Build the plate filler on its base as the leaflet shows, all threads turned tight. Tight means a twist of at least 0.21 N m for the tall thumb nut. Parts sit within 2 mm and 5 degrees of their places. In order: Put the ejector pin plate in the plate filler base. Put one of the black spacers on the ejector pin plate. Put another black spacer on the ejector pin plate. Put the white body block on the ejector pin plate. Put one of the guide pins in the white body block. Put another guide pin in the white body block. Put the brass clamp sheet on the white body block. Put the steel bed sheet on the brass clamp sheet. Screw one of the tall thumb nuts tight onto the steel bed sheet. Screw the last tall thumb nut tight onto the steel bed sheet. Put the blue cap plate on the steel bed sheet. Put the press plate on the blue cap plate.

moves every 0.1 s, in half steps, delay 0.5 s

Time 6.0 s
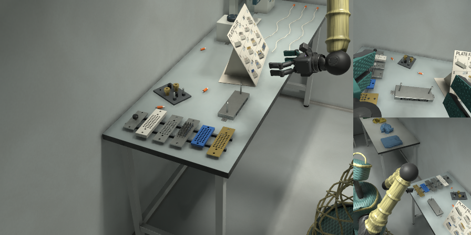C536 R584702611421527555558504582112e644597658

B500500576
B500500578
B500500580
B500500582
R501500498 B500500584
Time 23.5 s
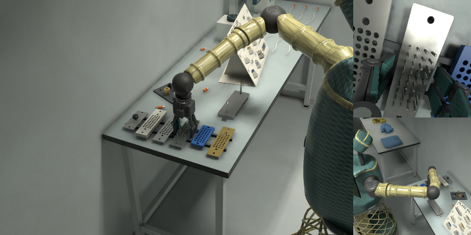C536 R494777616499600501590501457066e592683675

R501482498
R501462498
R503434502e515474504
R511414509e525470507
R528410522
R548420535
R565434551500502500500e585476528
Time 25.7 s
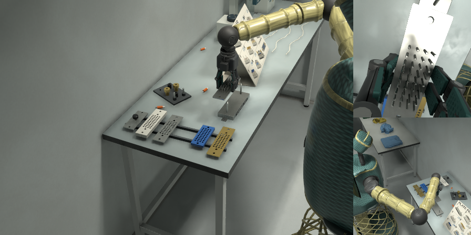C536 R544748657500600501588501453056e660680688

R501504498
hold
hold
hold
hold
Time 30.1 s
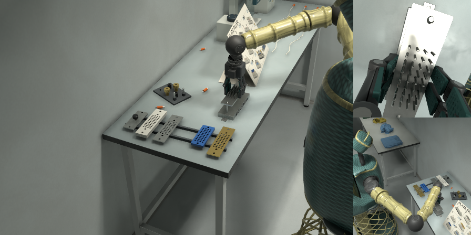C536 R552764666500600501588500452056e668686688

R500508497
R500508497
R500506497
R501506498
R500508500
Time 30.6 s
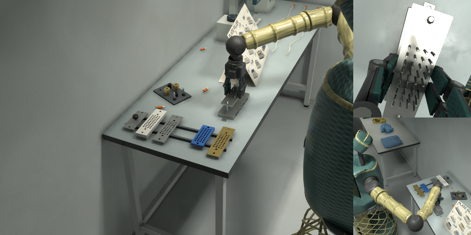C536 R552764667500600501588500452056e668686688

R501508498
R500506497
R500506497
R501506498
R500506500
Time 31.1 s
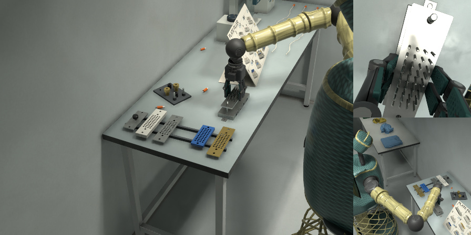C536 R552768667500600501588500452056e668686688

R501506498
R500506497
R500506497
R500506497
R501508498
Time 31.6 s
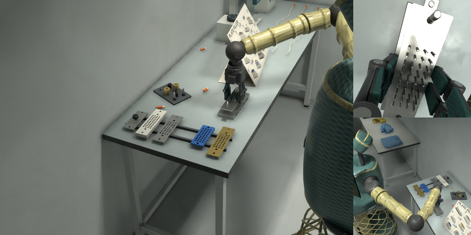C536 R552771667500600501588500452056e667687688

R501506498e500510500
R500504497
hold
R500498500
R500498500
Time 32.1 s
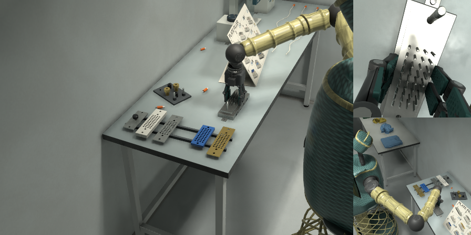C536 R552774667500600501588500452056e666687688

hold
hold
R500502497501500498510
hold
hold
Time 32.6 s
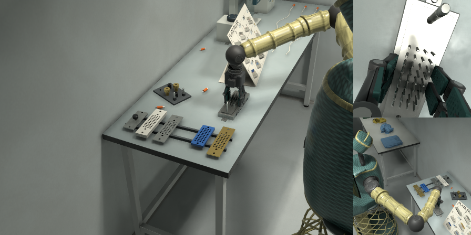C536 R552775667500600501588500452056e667689688

R500498500500500500500
R500490500
R501476498
R500454497
R500430497
R497420500500502500500
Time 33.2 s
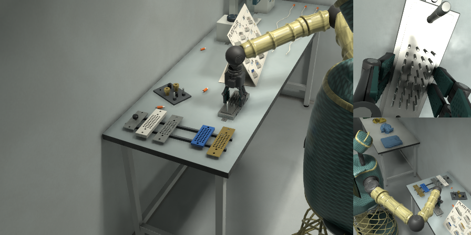C536 R552776666500600501588500452066e666689688

R492426504500506503500
R485438509502512507461
R479452511504520511500e506498499
R472466513504526514500
R466476517503530515500
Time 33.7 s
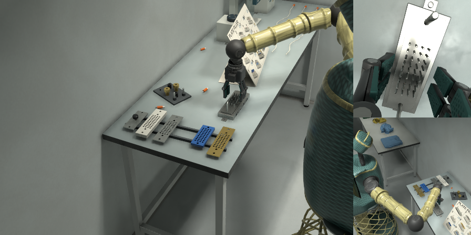C536 R552766666500600501588500452066e668686688

R462482519504532518500
R465488518505532519500
R465492518505532519500
R465494518505532519500
R465496518506532518500
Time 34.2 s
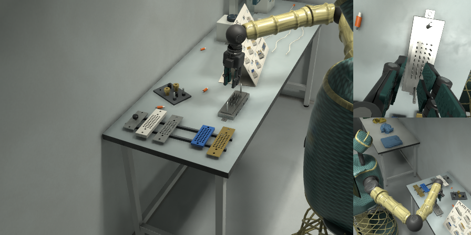C536 R548751669493600504580508440027e670684687

R465496518506532518500
R464496520505532519500
R464496520505532519500
R464494520505530519500e483504502
R460494522505530519500e478504503
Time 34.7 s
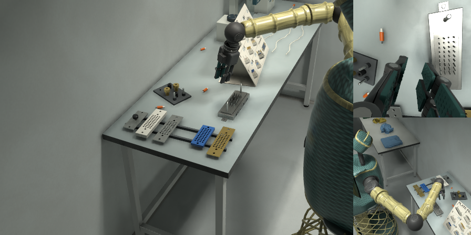C536 R538748675478597512555523420027e669683688

R455496525505530517500e466504504
R449498526504526514500e459496503
R440498531503522512500e448494502
R429496538500516510500
R427500542498516509500
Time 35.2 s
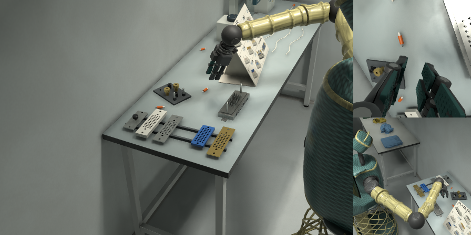C536 R528747680467591525524534409027e664682688

R431502540494522511500
R437504535490526513500e446504498
R447504529489528514500e456510498
R452504526490530515500e461508498
R455504525490532515500e460504496
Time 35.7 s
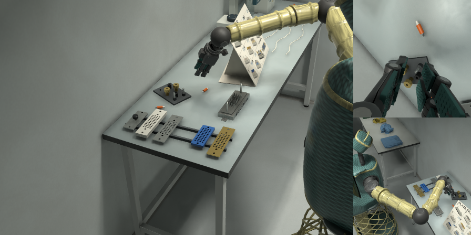C536 R513746689463586535499537407027e652681689

R454504523489532517500e460508496
R456506524489532517500e462510496
R456510524488532516500e461512495
R457514525489532514500e457514494
R460522522490530515500
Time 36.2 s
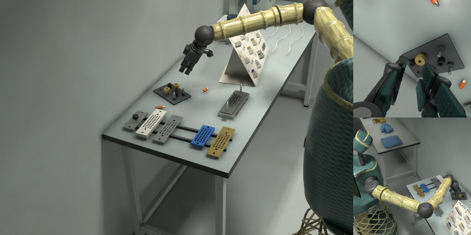C536 R497747699462585537472527408027e637682688

R464532520492526514500
R470538515494522511500
R480542510497516508500
R489536504496508505500
R496524502
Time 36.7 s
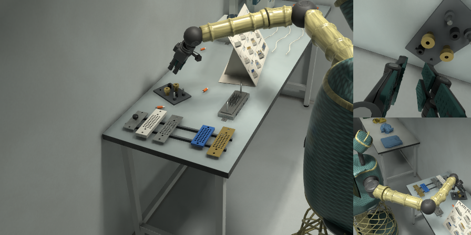C536 R484750706462584539442511419027e625684687

R498512499
hold
hold
R501498498
hold
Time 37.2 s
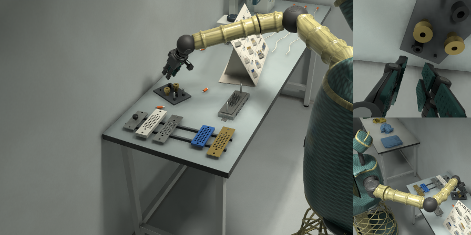C536 R477760710462583541428501431027e617689685

hold
hold
R493510505e496514499
R488524509
R487534510
R489534507502500501500
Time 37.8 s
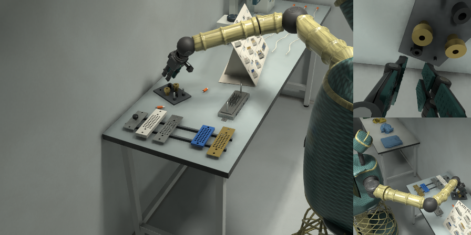C536 R477762710461583541428500430027e617690685

R496532502
R500528500
R500522500
R500514500
R500506497
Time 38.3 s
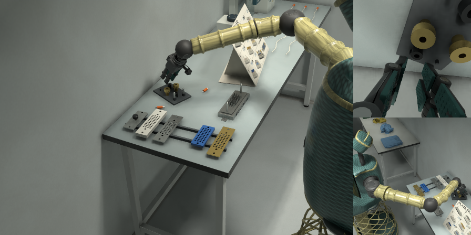C536 R475768712461583540428500430027e615692685

hold
hold
R500498500500500500483
hold
hold
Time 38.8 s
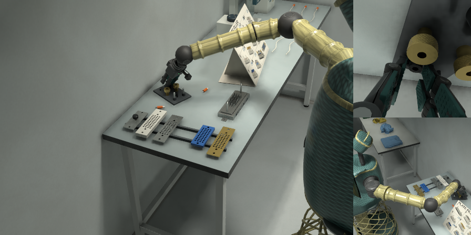C536 R475774713461582541428500430027e613695684

hold
hold
hold
R501482498
R500464497e509490502
R500452497e509486502
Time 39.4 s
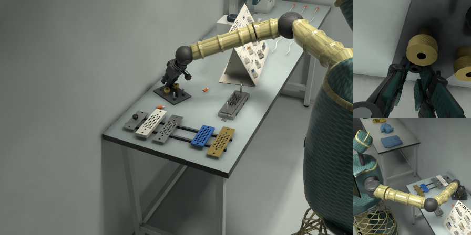C536 R475774712461582541428500430019e613695684

R501448498e509482502
R505440494e513478503
R515434484500498500500e526474505
R534432466500496500500e544470509
R552436450500494500500e557474512
R564448438498492499500e567480512
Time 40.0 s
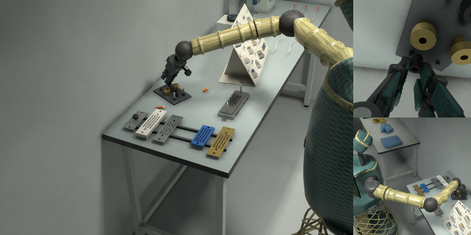C536 R475765712461582541428500430019e615692685

R569458432498490499500e573488511
R574468428498490499500
R575474427500490500500
R575480427500490497500
R574484426500490497500e566504503
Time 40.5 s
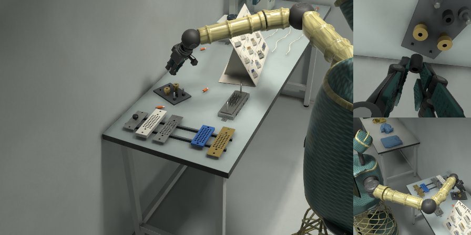C536 R483749704459582540431500428019e624686687

R575490424498490499500
R576494425498490499500
R578496424498490499500
R578500424498490499500
R576508425498490499500e558516494
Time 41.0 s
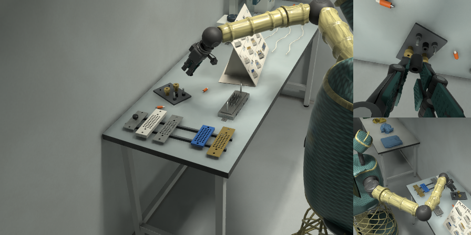C536 R503742684456582536438501422019e644683689

R575514427500490500500e558522494
R569522432501490498500
R560528440498492499500
R541534458498494499500
R520536478
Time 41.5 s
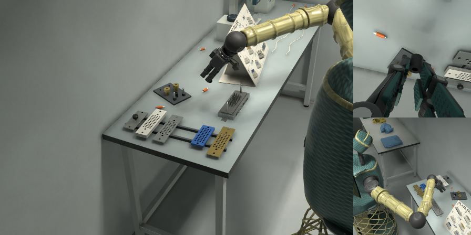C536 R524740664453582532445500417019e662684689

R506530492
R501518498
R501508498
hold
hold
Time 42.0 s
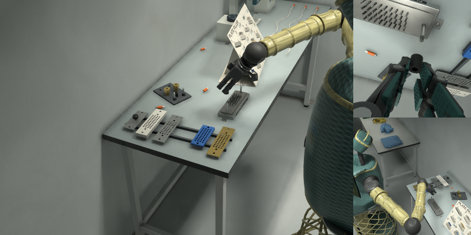C536 R539747649450582529451501413019e674689687

hold
hold
R500502497
R500506497
R500510497498498499500
R500510497
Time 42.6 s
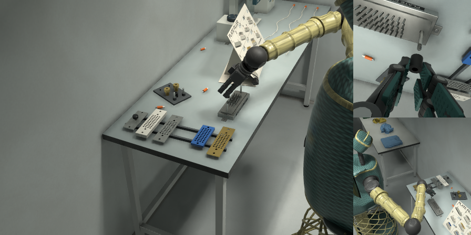C536 R540751649451582528451501413019e675690687

R500510500500500500500
R500510500
R500510500
R498508499
R500506497
R501504498
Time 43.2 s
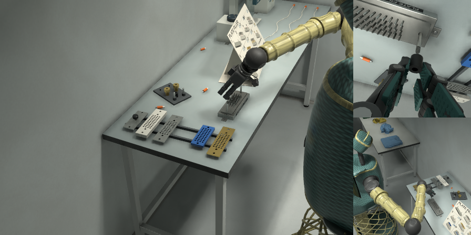C536 R540753649451583527452500412019e674690687

R500504500
R500506500
R500508497
R500508497
R498508499
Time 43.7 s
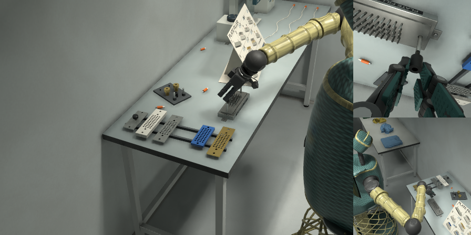C536 R540756649451583528452500413019e674691687

R500508500
R501508498
hold
R498500499
R500500500
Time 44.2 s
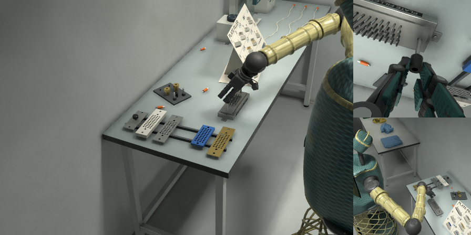C536 R540758649451583528451500413019e674691687

hold
R497502500
hold
R497500498
R501498496
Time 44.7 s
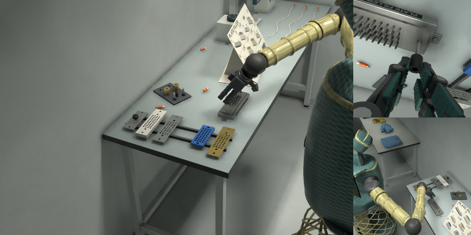C536 R540759649451583528452500413019e674692687

hold
R501500498
R503500500
R503502500
R500506500
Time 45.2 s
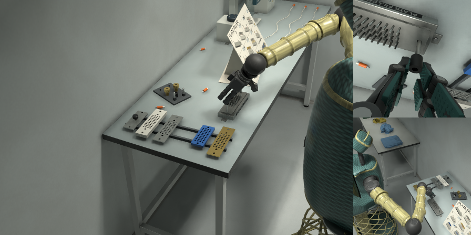C536 R540759649451583528451501413019e673692688

R498510499
R498510499
R498510499
R501510498
R501510498
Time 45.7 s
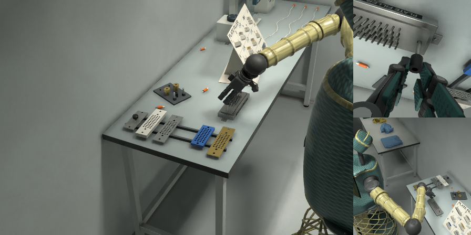C536 R540760649451582528452500413019e674692687

R501510498
R498512499
R498512499
R501510498
R501510498e500510500
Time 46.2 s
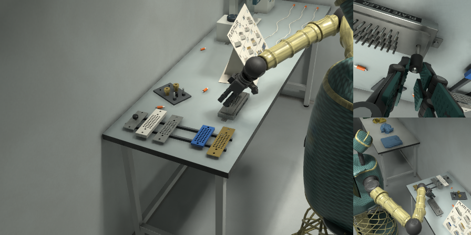C536 R540763649451583528452500413019e673692688

R500510497
R498512499
R498510499
R501508498
R501508498
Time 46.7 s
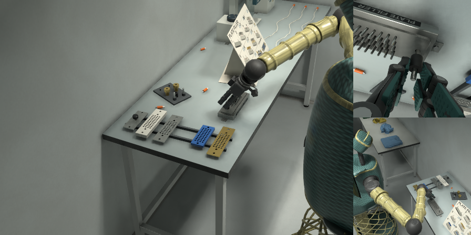C536 R540766649451583528451500413019e672693688

R500506500
R500504500
hold
hold
R500500497
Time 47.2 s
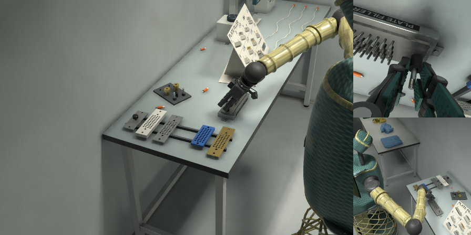C536 R540769649451583528452500413019e672695688

hold
hold
R500500500500500500510
R500500500500500500508
hold
hold
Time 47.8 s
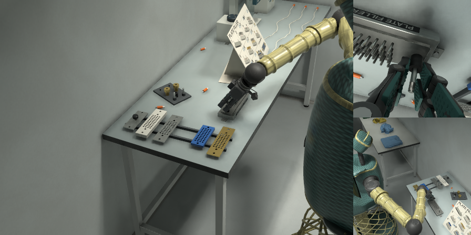C536 R540770649451583528452500413019e672695688

hold
R500486497
R500470497
R500446500
R497428500
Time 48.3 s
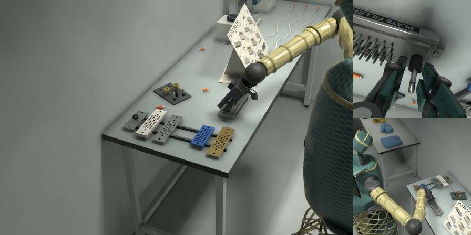C536 R540770649451583528452500413027e672695688

R491424505497506500500
R481430511494512501500
R468444518492520501500
R457458525490524503500e458488505
R451472530488528503500
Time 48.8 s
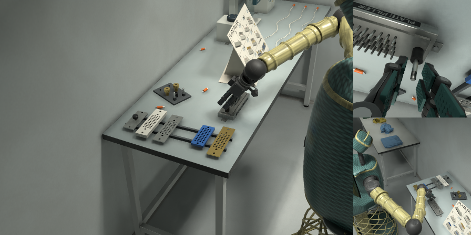C536 R540764649451583528452500413027e673693688

R450482532486532504500
R446488534486534504500
R443492534486532504500
R436494539488528503500
R430496544489526504500e440496501
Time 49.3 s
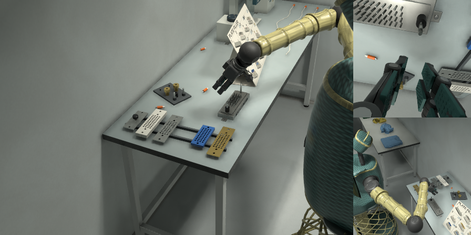C536 R534747653454584529440495420027e668688688

R430498544496522502500e434498499
R438502540501518498500e436496498
R446502534507520498500
R454504530511524496500
R459506526514530496500
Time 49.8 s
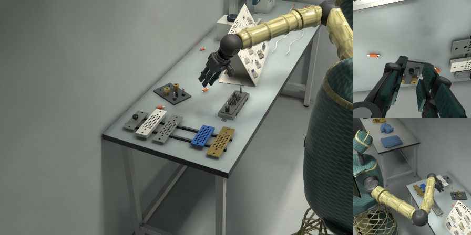C536 R518744663460586530420483442027e653684689

R463508524515532494500
R466508524513532493500e421496484
R467506522513534493500e422500482
R468510521513534493500
R468512521513532493500
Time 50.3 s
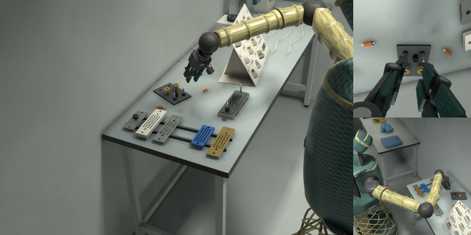C536 R502744674468586539410484460027e635683688

R470518519513532493500
R471522521515532494500
R472530519513530493500e428518472
R475536516512526494500e433526473
R481540511508518496500
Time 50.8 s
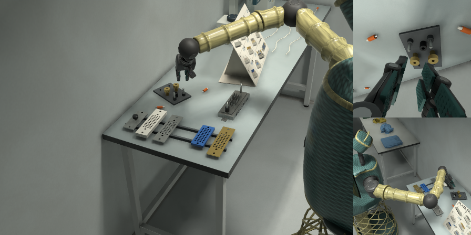C536 R492747681491582557401494492027e609681682

R491540505504512498500
R496532502
R498520499
R500508500502500501500
hold
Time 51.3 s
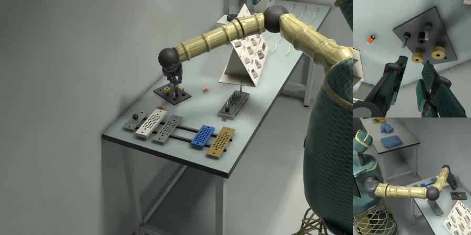C536 R485754686511576564401499517027e593684676

hold
hold
hold
hold
hold
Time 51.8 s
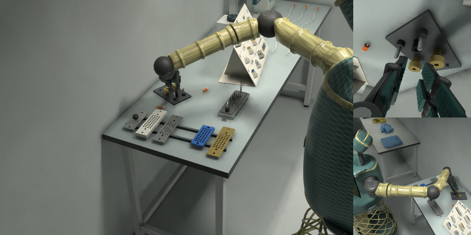C536 R483761687515574565403499523027e588687674

hold
R500500500
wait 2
R503498500497496500500
R502498501494492501500
R503498502492490501500
R502500501492490501500
R502500501494492501500
Re509506505
R500498500
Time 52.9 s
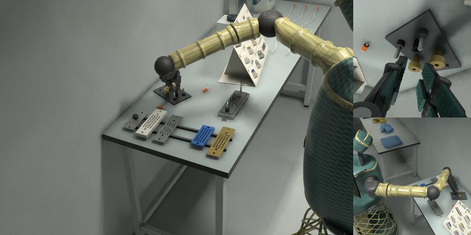C536 R484761688513575564402500520027e590687675

hold
R498498499
hold
hold
hold
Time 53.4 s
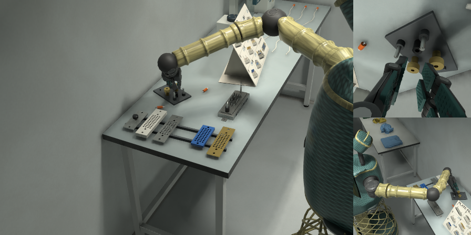C536 R484761688509578562401500514027e593687676

R500500497506498499500
R499500494511498499500
R499500492513500500500
R498500493513500500500
R499502494510500497500
R500500497507500498500
hold
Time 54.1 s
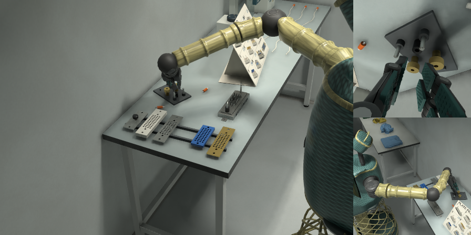C536 R484761688509577564401500514027e592687676

hold
hold
hold
hold
R501506506494500501500
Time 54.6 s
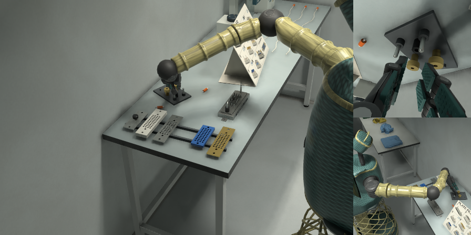C536 R484762687509571570401500514027e590687675

R503512512492500501500
R504518518489500501500
R502522520486500502500e515520510
R503524515488500503500
R503528510493500502500
R500528503497500500500
R498524499
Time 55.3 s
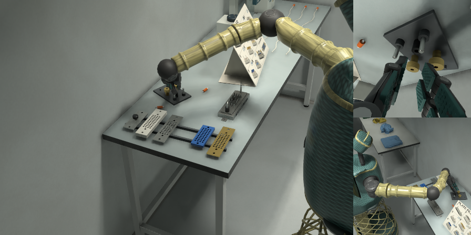C536 R484763688509573568401500514027e591687675

R500518497
R501512498
R500506500
hold
hold
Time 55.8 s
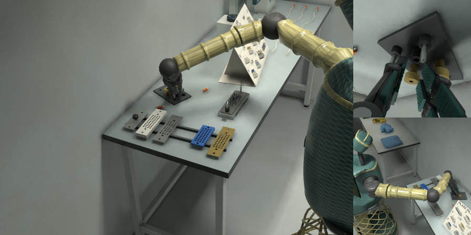C536 R484770692508578561401500514027e593691676

R501498498500500500483
hold
hold
hold
hold
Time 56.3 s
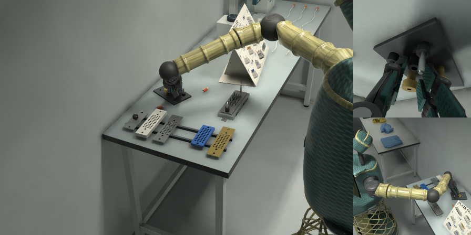C536 R484773692508578561401500514027e593693676

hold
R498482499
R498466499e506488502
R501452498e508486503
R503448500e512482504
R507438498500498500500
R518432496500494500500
